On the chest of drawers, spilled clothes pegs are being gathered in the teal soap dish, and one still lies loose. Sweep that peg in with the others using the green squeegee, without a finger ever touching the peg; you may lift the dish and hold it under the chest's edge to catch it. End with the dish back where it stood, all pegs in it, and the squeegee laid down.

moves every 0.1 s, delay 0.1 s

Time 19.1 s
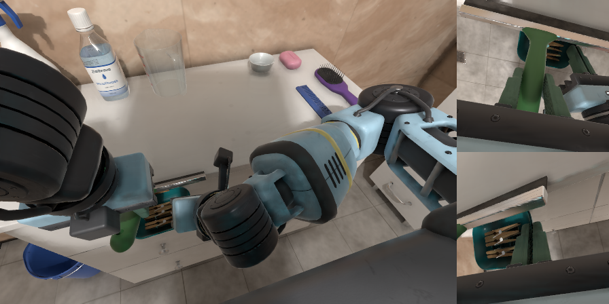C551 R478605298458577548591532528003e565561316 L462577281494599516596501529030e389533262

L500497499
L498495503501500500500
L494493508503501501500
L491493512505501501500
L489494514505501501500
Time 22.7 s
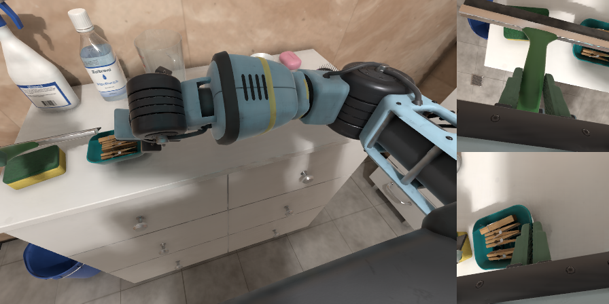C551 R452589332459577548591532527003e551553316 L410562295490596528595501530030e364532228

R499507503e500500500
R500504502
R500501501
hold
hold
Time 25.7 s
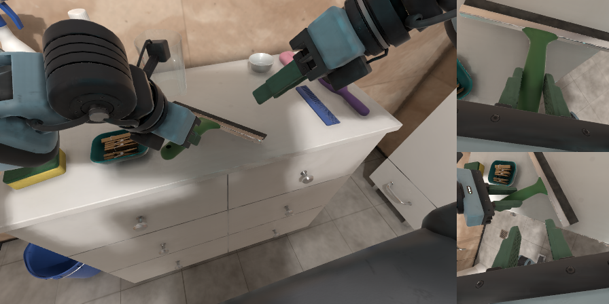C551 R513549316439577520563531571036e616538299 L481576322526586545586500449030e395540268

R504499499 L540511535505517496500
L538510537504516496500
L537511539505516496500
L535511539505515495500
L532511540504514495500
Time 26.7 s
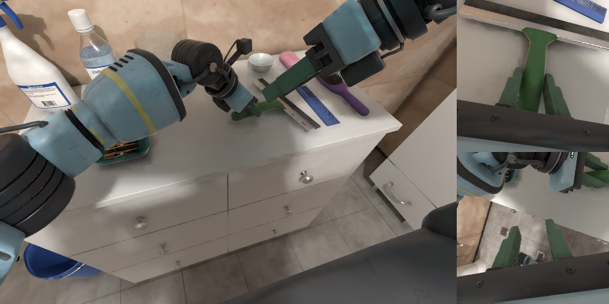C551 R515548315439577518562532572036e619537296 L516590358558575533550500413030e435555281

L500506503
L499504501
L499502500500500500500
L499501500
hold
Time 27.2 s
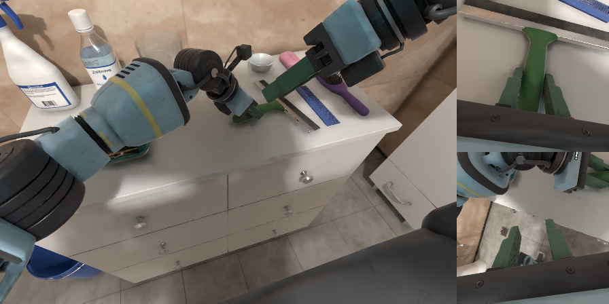C551 R515548315439577518562532572036e619537296 L516593360559574533549500413030e437557280

hold
L500500500500500501525
hold
hold
hold
hold
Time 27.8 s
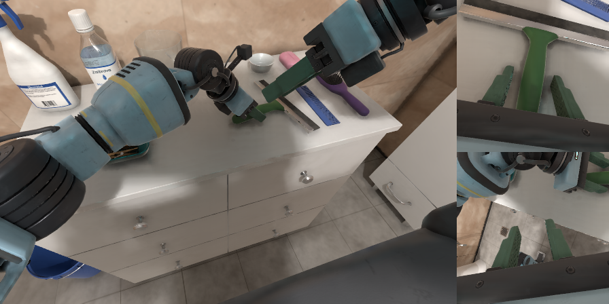C551 R515548315439577518562532572036e619537296 L516593360558574533549501413055e437556281

hold
L499499500
L499497500
L498492499
L497488498
L494482497500500500509
L492475496
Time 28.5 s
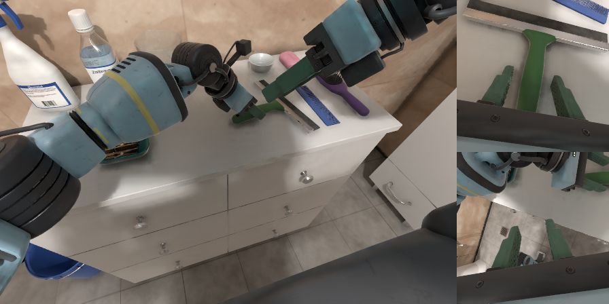C551 R515548315439577518562532572036e619537296 L515590359558574533549501413055e436555281

L490468494500500500524
L488464493
L487463493
L488465493
L490473494
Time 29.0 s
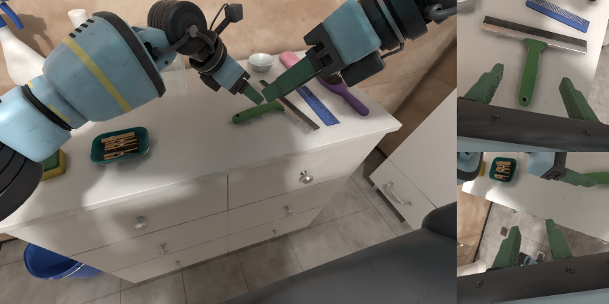C551 R515548315439577518562532572036e619537296 L509572356558574534549501413080e428547281

L494482496
L496490499
hold
L500500500
hold
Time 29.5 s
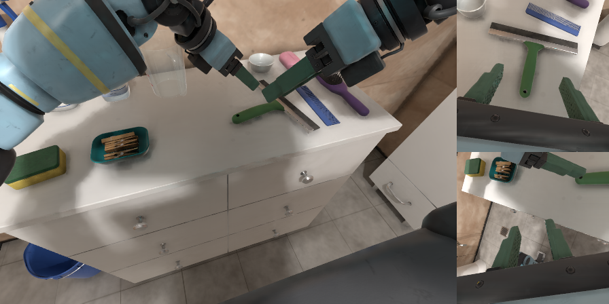C551 R515548315439577518562532572036e619537296 L506563354558574533549501413080e425542280

hold
hold
hold
hold
hold
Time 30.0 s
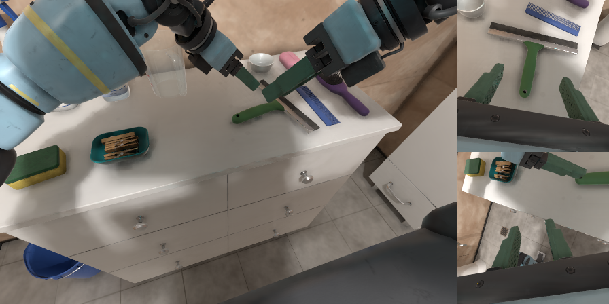C551 R515548315439577518562532572036e619537296 L506563354558574533549501413080e425542280

hold
hold
hold
hold
hold
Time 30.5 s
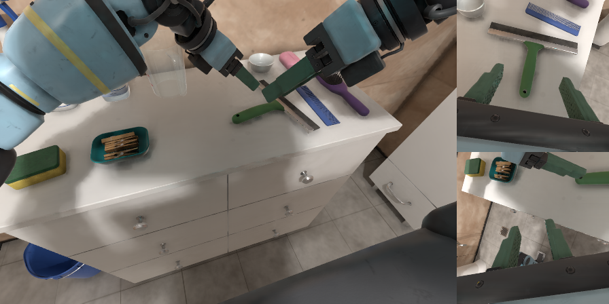C551 R515548315439577518562532572036e619537296 L506563354558574533549501413080e425542280

done
